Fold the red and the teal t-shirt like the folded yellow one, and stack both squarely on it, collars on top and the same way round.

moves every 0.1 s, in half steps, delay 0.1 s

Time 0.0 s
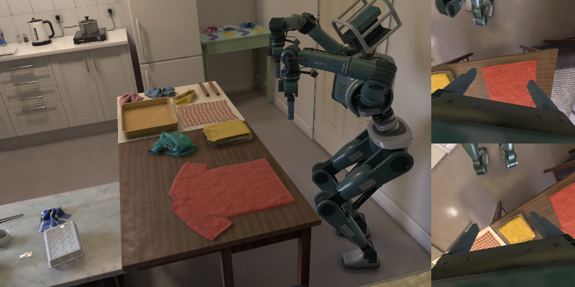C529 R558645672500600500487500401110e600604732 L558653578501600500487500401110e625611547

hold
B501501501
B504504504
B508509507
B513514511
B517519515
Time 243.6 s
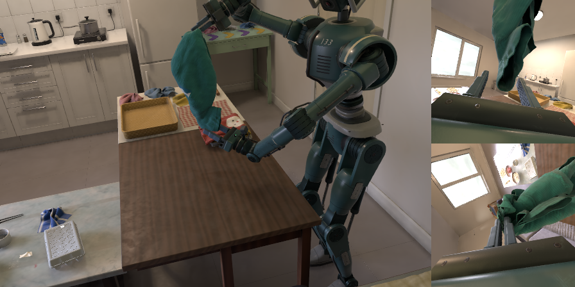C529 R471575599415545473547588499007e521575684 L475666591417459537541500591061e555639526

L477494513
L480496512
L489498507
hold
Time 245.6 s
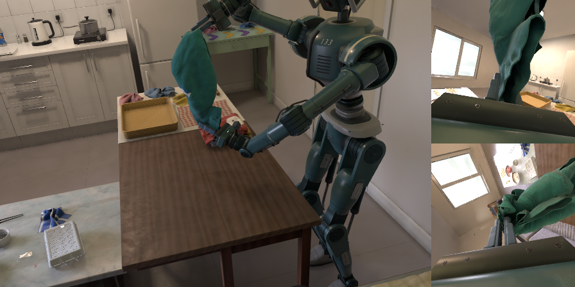C529 R471575599415545473547588499007e521575684 L470664593417460537541500591015e553638529

L500500500500500500496
L500500500500500500491
L500500500500500500491
hold
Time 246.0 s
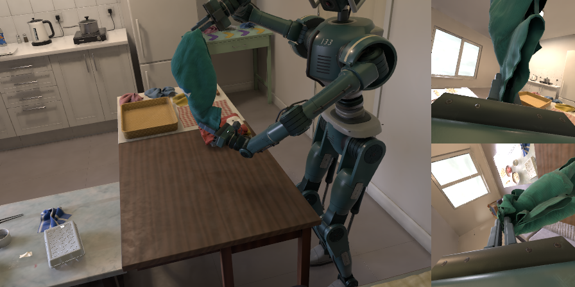C529 R471575599415545473547588499007e521575684 L470664593417460537541500591010e553638529

hold
hold
L500500500500500500497
hold
L500500500500500500504
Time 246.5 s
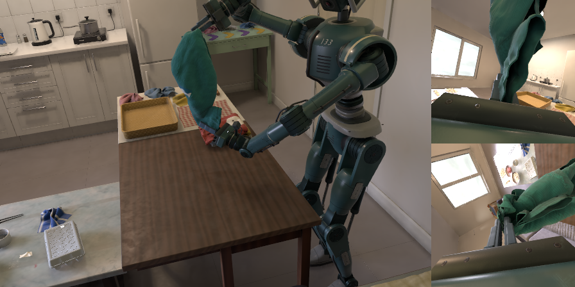C529 R471575599415545473547588499007e521575684 L470664593417460537541500591005e553638529

hold
L501500502500500500495
hold
hold
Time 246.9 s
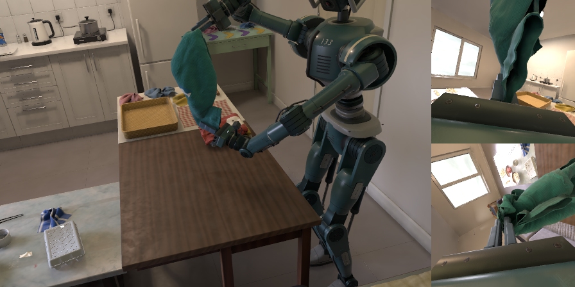C529 R471575599415545473547588499007e521575684 L470664594417460537541500591003e553638529

hold
hold
hold
hold
R499506504500498500500 L501496496503502495500
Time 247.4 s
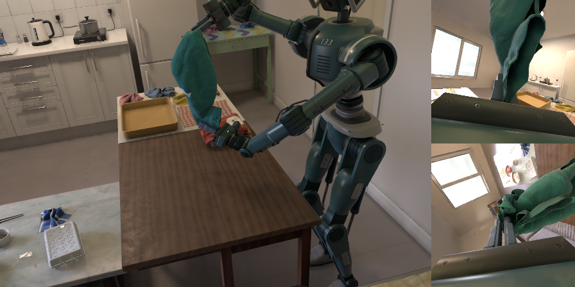C529 R471575599415545473547588499007e521575684 L470664594417460537541500591003e553638529

R499510511501496498500 L502490493504504491500
R496512516 L504486491505504488500
R496514516499496496500 L504486491505504488500
R496516516499494496500 L504488491505506486500
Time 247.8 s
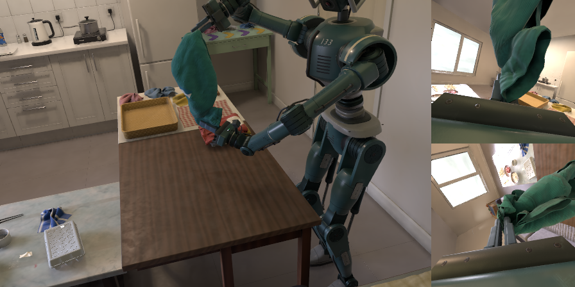C529 R471577601416547472549587500007e521577687 L471662592415464538543494590003e554634523

R497516518499494496500e507508525 L504484491505508486500e499468473
R495518518499496496500 L506484490506506484500
R495518518499494496500 L506482490508506483500
R495518520501494496500 L505482488507508481500
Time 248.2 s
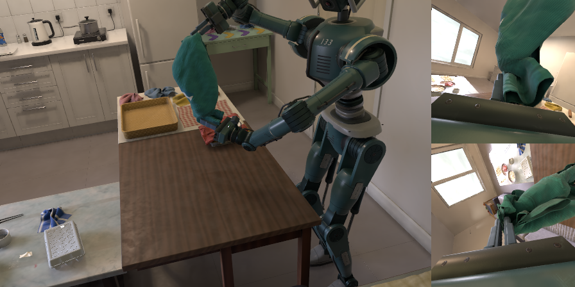C529 R470581605419549468551586502007e522580693 L472658590413472541546486588003e554628517

R495518520501494496500 L505482488507508481500
R496520522499492496500 L505480488507508481500
R494522522499492496500 L505478488509508479500
R494522522500492494500 L505478488509508479500
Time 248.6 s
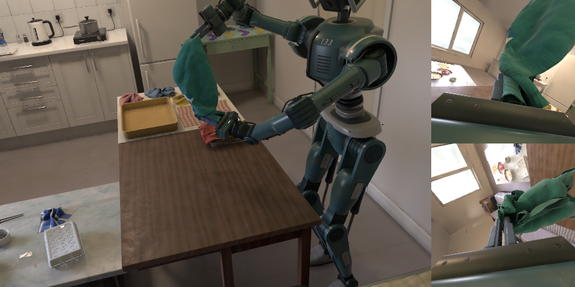C529 R469585609422551463554584504007e524584699 L473654588412482545548475584003e557621510

R495522520500492494500 L505478486509510479500
R493522521498492494500 L505480486508510477500
R495522520498492494500 L505478488510510476500e513458473
R495522520500492494500 L507478488510510476500
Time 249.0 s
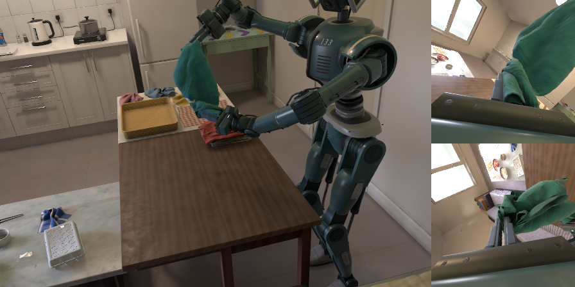C529 R467590614427554459557582507007e526588704 L474650585414494550548461578003e560614504

R497524519500492494500 L505478486510510475500
R498524515498492494500 L505478488510510475500
R498522515498492494500 L505478488510510475500
R500522515500492494500 L506478490513506473500
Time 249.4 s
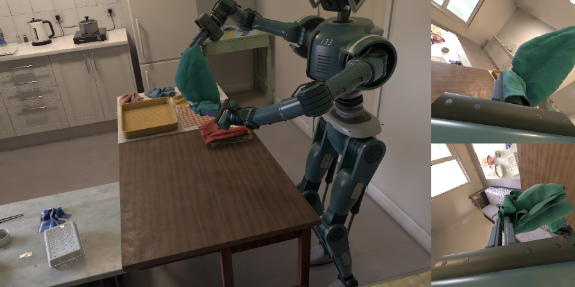C529 R467595617432557454560579511007e528591709 L475645582417505556546447571003e563607499

R499522513500494494500 L506478490515502473500
R499522511501494496500 L506478490518498474500
R499522511499496496500 L505478488518498474500
R501522510498496494500 L506478490518498474500
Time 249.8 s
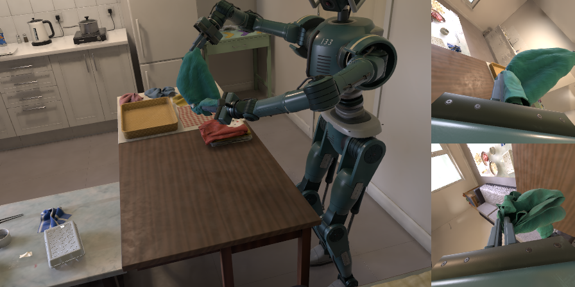C529 R466600620437560451562577514007e529594711 L477640580420515559533429563003e566602496

R501522510498496494500 L506478490518498474500
R499520513500494494500 L506480490517496472500
R501522510500494494500 L506478490517496472500
R501520510499496496500 L506478490518498474500
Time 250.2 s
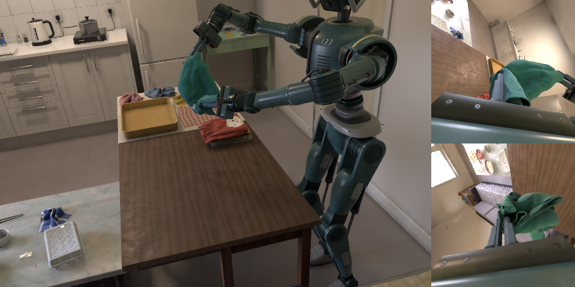C529 R467604622441563449565574516007e531596714 L478636578422522559518418554003e569595495

R501520510499496496500 L506480490518498474500
R500520508500496494500 L504480491520498474500
R498520509500496494500 L504480491517498472500
R500520508500496494500 L504480491518496474500
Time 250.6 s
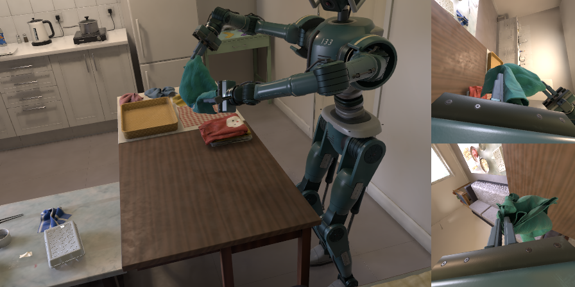C529 R467609624445564447567572518007e532598715 L479632576426528562500409542003e571589494

R500518508499496496500e509500510 L504480493518496474500
R500518508499496496500 L506482492518498474500
R500518508500496494500 L504482493516498475500
R502518506500496494500 L504484493516498475500
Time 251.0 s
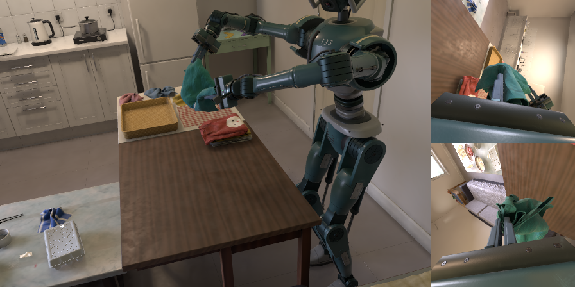C529 R467613626449566445569570519007e533599717 L480627574431534564482406530003e573583494

R500516506499496496500 L502484493516498477500
R500516506499496496500 L502484493516498477500
R501514504500496494500 L504484493515498477500
R501514504501496496500 L505484495515498477500
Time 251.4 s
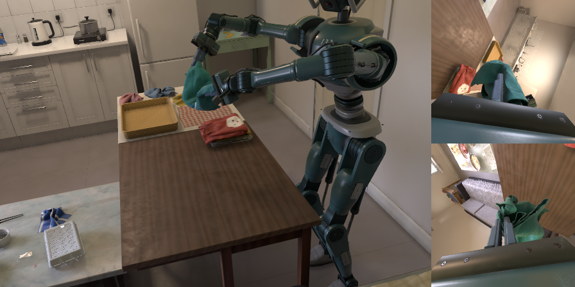C529 R467617627454568443571567522007e534600717 L481623573437538568463409517003e574579495

R501512504499496496500 L503486495515498479500
R499512504499496496500 L503488495515498479500
R499512502499496496500 L503488497513498480500
R501512502501496496500 L503488497513498480500
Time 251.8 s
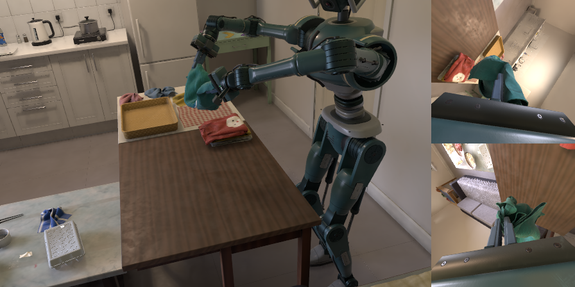C529 R467619628457569442572565523007e534601718 L481621572441540571451413508003e575576496

R501510502501496496500 L503490497512498482500
R500508500 L501490498512498482500
R500508500499498496500 L501490498512498484500
R501508502499498496500 L501490498510498485500
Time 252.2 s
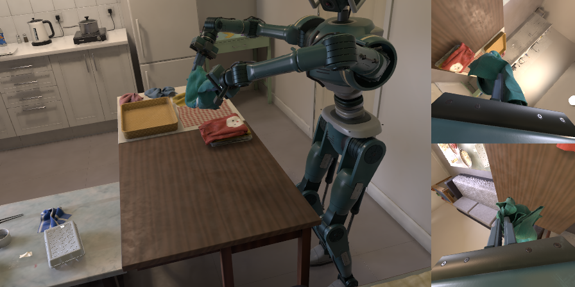C529 R467621628460570441573563525007e534602717 L482619571446541573440420500003e575574497

R501508502 L501492498508498485500
R501506502499498498500 L501492498509498487500
R500506500499496498500 L504494499509498487500
R500506500501498498500 L501494498509500489500
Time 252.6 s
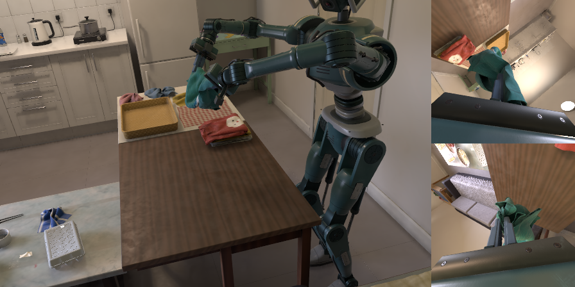C529 R467623629462570440574562526007e534602718 L482617571449541575432427494003e575573497

R500506500501498498500 L500494500508500490500
hold
L500498500
hold
